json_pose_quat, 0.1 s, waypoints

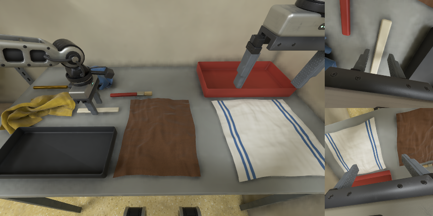R 341 -214 245, 0 0 -100, 0 100 0, 110. L 469 248 28, 0 0 -100, -100 -3 0, 47. Base. Head 0 49. Camera 118 0 417, 66 0 -75, 0 -100 0
{"right": {"position": [0.341, -0.214, 0.245], "rotation": [0.000, 0.000, 1.000, 0.000], "gripper": 0.110}, "left": {"position": [0.469, 0.248, 0.028], "rotation": [0.001, 0.719, -0.695, 0.000], "gripper": 0.047}, "base": [0.000, 0.000, 0.000], "head": [-0.001, 0.850]}

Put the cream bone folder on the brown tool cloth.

{"right": {"position": [0.341, -0.215, 0.246]}, "left": {"position": [0.469, 0.248, 0.015], "rotation": [0.001, 0.718, -0.696, 0.001]}, "head": [-0.001, 0.853]}
